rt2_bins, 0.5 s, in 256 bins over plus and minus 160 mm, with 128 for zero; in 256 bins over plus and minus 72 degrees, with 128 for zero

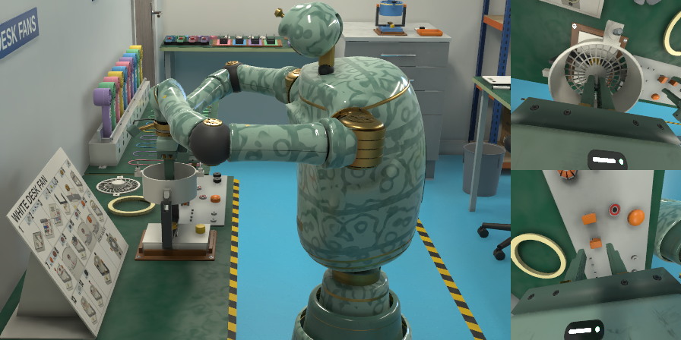R 423 -290 60, 0 0 -100, -99 16 0, 38. L 479 -38 171, 1 0 -100, -16 -99 0, 7. Base. Camera 577 1683 807, -17 -93 -33, -98 17 1

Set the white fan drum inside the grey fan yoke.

0 128 128 128 128 128 128 167 129 128 114 129 128 126 255 128 128 128
